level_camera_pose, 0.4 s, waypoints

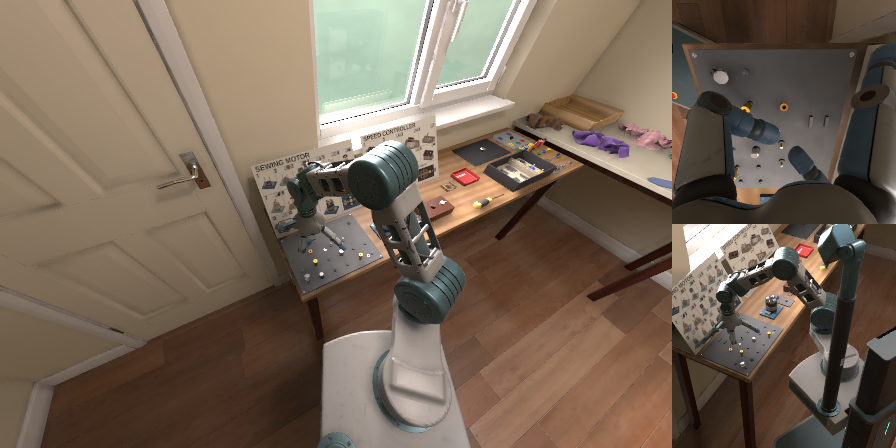R -90 675 483, 0 100 0, 31 0 95, 21, tips 0 -19 126, 124 0 139, 0 20 126, -123 0 139. Base. Head -1 50. Camera 1495, 0 77 64, 100 0 0
R478669371500600500531500595021t500500500i500500500m500500500r500500500 B500500500 E500500

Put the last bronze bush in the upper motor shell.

R475678370500600500531500595019t500500501i500500499m500499502r499500499
